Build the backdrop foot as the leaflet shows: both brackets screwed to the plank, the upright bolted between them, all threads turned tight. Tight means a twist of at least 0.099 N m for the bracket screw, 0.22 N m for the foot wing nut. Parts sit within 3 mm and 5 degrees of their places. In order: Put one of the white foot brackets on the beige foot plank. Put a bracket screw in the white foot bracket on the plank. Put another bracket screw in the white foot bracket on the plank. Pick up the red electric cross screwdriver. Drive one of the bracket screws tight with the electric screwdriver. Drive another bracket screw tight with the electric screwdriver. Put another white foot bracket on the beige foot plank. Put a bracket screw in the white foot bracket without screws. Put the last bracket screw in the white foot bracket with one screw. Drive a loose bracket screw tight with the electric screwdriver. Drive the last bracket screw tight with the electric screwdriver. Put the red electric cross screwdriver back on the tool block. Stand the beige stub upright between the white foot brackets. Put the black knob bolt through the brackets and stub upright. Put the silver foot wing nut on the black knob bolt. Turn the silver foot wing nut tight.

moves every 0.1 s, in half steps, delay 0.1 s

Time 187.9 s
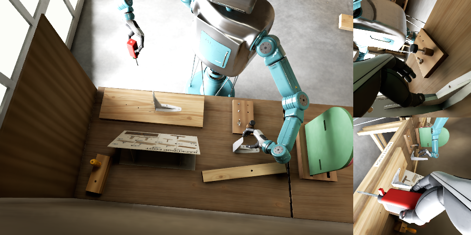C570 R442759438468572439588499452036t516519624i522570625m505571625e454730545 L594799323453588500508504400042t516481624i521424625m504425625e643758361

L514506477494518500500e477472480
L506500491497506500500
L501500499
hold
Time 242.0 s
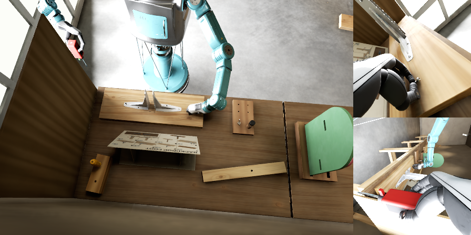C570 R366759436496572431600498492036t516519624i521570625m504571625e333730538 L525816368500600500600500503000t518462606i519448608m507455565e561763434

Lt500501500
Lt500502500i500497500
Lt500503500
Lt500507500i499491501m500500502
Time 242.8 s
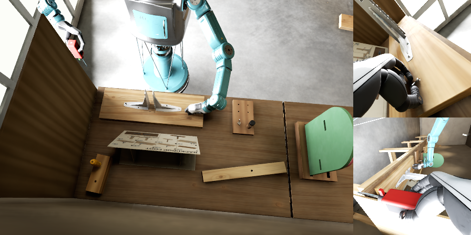C570 R366759436496572431600498492036t516519624i521570625m504571625e333730538 L525816368500600500600500503011t517472607i518435608m507456570e561763435

Lt500501500i500499500m499500503
Lt500497499i500503499m499500500
Lt500495499i501505499m500500497
hold
L501498499m500500497
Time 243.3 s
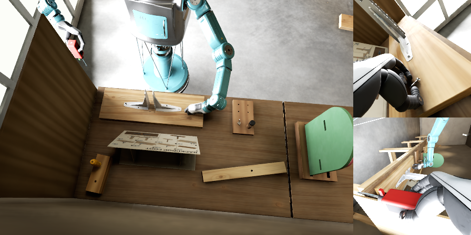C570 R366759436496572431600498492036t516519624i521570625m504571625e333730538 L525817368500600500600500503010t517471606i518435607m506457573e561764435

Rt501533490i499478492m500490497 L501482499m500500497
L500466500500496500500t500499500i500501500m500500497
L501466501497484503500t500499500i500502500m500500497
L503478506496472504500t500501501i499499501m500500506e545494531
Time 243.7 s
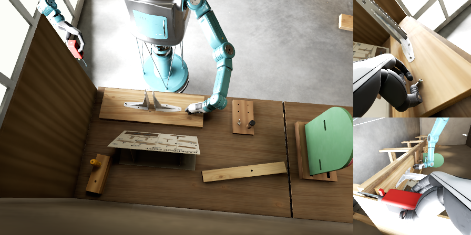C570 R366759436496572431600498492036t515519624i521570625m504571625e333730538 L526813368500600500600500504006t518468605i518438606m506457568e562762435

L504488507496464507500
L501494504497474506500m500500503
Lm500499502
hold
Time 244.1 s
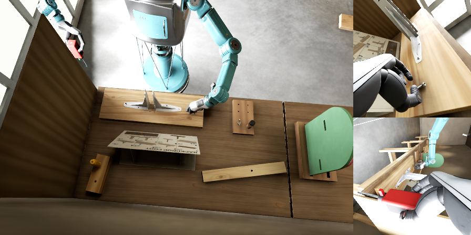C570 R366759436496572431600498492036t515519624i521570625m504571625e333730538 L526810369497600497597504525007t517468606i518437607m506457573e571762441

hold
L500500500501510499500m500500501
L497500500501516499500
L497498500499498501500
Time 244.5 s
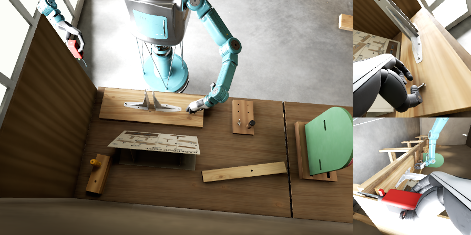C570 R366759436496572431600499492036t515519624i521570625m504571625e333730538 L526810369497600497598503521007t517469606i518437607m506456574e569762440

L501496504496476504500
L504494507496464507500
L504494507496462507500
L503496506496462507500
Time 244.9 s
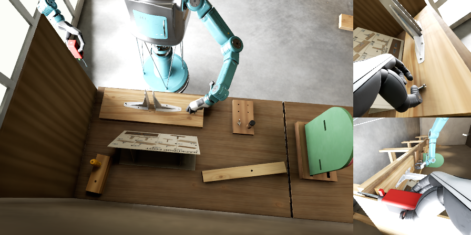C570 R366759436496572431600498492036t515519624i521570625m504571625e333730538 L526809370495600494592507538007t517469606i518437607m506457574e576762446

L501494504494464506500
L503494506494464506500
L503496506496462507500
L503496506496462507500
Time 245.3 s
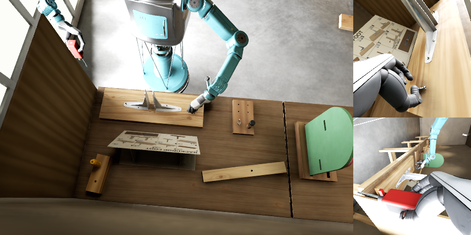C570 R366759436496572431600498492036t515519624i521570625m504571625e333730538 L526808370493599489580512558007t517469606i518437607m506457574e581760452

L503496506496462507500
L501496507496462507500
Rt503533490 L500496506496464507500
L501494504494464506500
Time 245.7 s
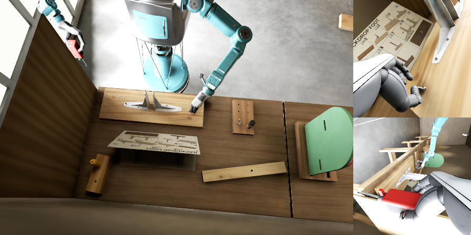C570 R366759436496572431600498492036t515519624i521570625m504571625e333730538 L527807371492598484560518578007t517469606i518437607m506457574e586757457

L501496504494462509500
L500496506494462509500
L500496506494464509500
L501496504493464510500
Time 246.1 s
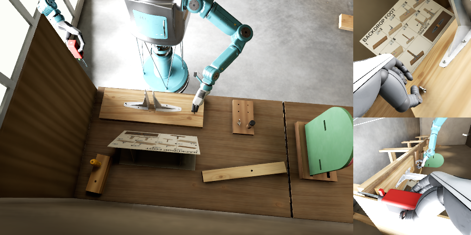C570 R366759436496572431600498492036t515519624i521570625m504571625e333730538 L527806372492597478536523590007t517469606i518437607m506457574e587759460

L503498503494462511500
L504500504493462513500
L501500504493464513500e486536511
L500502506493466513500
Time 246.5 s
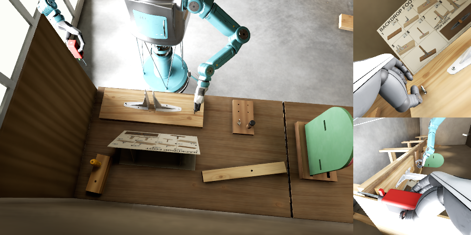C570 R366759436496572431600498492036t515519624i521570625m504571625e333730538 L527805373491595471508530595007t517469606i518437607m506457574e585765463

L500502503493466513500
L501504504492466514500
L501502504490466516500
L500504506490468516500
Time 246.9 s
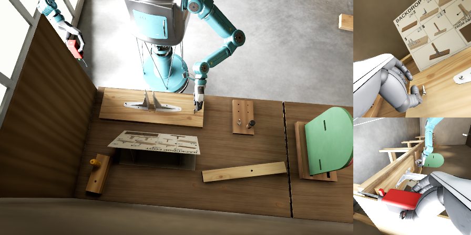C570 R366759436496572431600499492036t515519624i521570625m504571625e333730538 L527806373489592462477535591007t517469606i518437607m506457574e579777466

L500504503490468516500
L500506503489468517500e465542510
L500506503487468518500
L499506504489470520500
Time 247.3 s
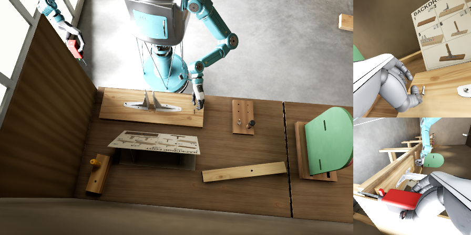C570 R366759436496572431600498492036t515519624i521570625m504571625e333730538 L527806374488588453454537581007t517469606i518437607m506457574e573784468

L500508503489470520500
L499508501487470518500
L499510501486470520500
L499510501486470520500e460528511
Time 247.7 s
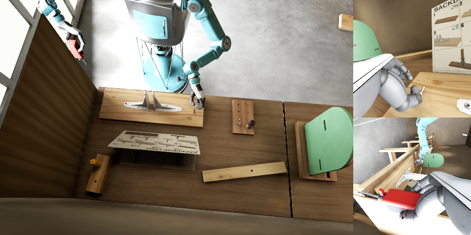C570 R366759436496572431600499492036t515519624i521570625m504571625e333730538 L527807374487581443432535565007t517469606i518437607m506457574e565792471

L499508504486472520500
L497508503486472520500
L499510501486470520500
L499508501486470520500
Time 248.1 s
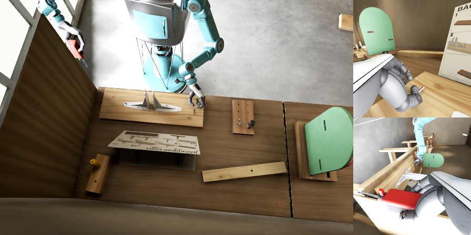C570 R366759436496572431600499492036t515519624i521570625m504571625e333730538 L527809374488573432415528545007t517469606i518437607m506457574e556798474

L499508501486472520500
L499510501486472520500
L497510503486472520500
L497510503487470521500e458512497
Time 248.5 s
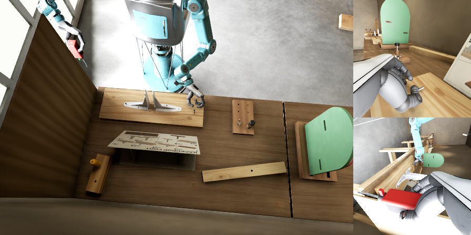C570 R366759436496572431600499492036t515519624i521570625m504571625e333730538 L527810374494564423404518523007t517469606i518437607m506457574e545803475

L497508500486472520500
L497508500487474518500
L496506501489476517500
L499504501493486510500
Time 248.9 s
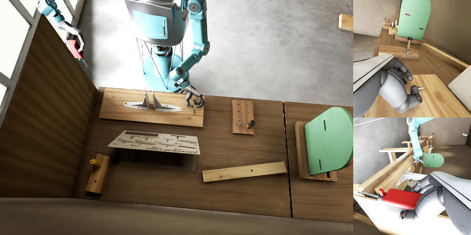C570 R366759436496572431600499492036t515519624i521570625m504571625e333730538 L527812374501555417400505501007t517469606i518437607m506457574e536805475

hold
hold
L500500500
hold
